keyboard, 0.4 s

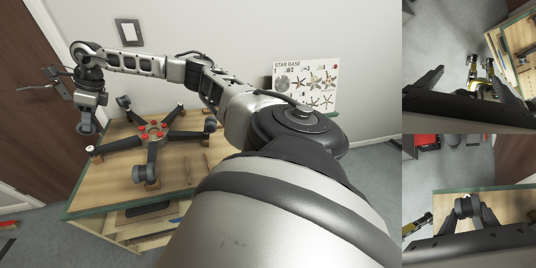R -371 268 356, -40 90 -20, -37 4 93, 51. L -338 -34 -159, 0 100 0, 50 0 87, 110. Base. Head -60 42. Camera 449, 0 67 74, 100 0 0

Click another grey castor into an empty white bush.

R> a54 f22 s36 q7 j3 x10
